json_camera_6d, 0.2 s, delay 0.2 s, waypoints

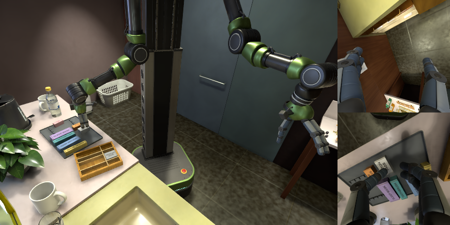R -473 61 1026, -5 84 54, 49 49 -72, 27, tips 0 -23 146, 12 21 147, -12 21 147. L 446 108 628, 12 99 11, -33 -6 94, 126, tips 0 75 145, 12 -74 147, -12 -74 147. Base. Camera 711, 6 -84 -54
{"right": {"position": [-0.473, 0.061, 1.026], "rotation": [0.872, -0.226, 0.434, 0.486, 0.495, -0.720], "gripper": 0.027, "thumb": [0.000, -0.023, 0.146], "index": [0.012, 0.021, 0.147], "middle": [-0.012, 0.021, 0.147]}, "left": {"position": [0.446, 0.108, 0.628], "rotation": [-0.936, 0.146, -0.322, -0.333, -0.061, 0.941], "gripper": 0.126, "thumb": [0.000, 0.075, 0.145], "index": [0.012, -0.074, 0.147], "middle": [-0.012, -0.074, 0.147]}, "base": [0.000, 0.000, 0.000]}

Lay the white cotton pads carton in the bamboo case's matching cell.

{"right": {"position": [-0.491, 0.056, 1.044], "rotation": [0.678, -0.365, 0.638, 0.733, 0.405, -0.547], "gripper": 0.027, "thumb": [0.000, -0.023, 0.146], "index": [0.012, 0.021, 0.147], "middle": [-0.012, 0.022, 0.147]}, "left": {"position": [0.447, 0.108, 0.628], "rotation": [-0.936, 0.146, -0.322, -0.333, -0.060, 0.941], "gripper": 0.126, "thumb": [0.000, 0.075, 0.145], "index": [0.012, -0.074, 0.147], "middle": [-0.012, -0.074, 0.147]}, "base": [0.000, 0.000, 0.001]}
